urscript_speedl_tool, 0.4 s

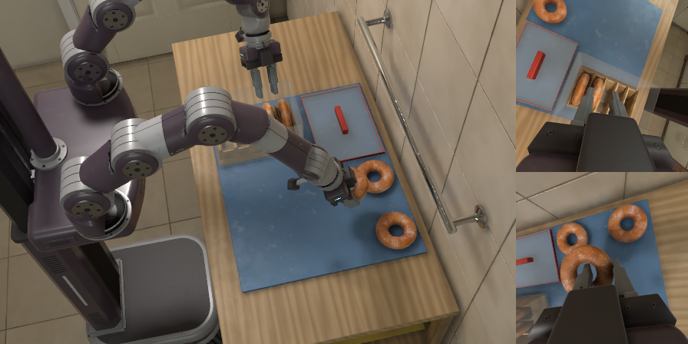R 124 1272 788, 42 89 18, 18 11 -98, 39. L -70 1204 1068, 9 87 -48, -92 -11 -37, 31. Base. Camera 1392, -6 83 56, 100 8 0

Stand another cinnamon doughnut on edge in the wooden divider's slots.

speedl(in_tool([-0.074, -0.093, -0.086, 0.42, 0.08, 0.43]), a=5) # right
rq_move(158) # right
speedl(in_tool([0.117, 0.027, 0.010, -0.07, 0.35, -0.97]), a=5) # left
rq_move(172) # left
set_base([0.000, 0.000, 0.000])
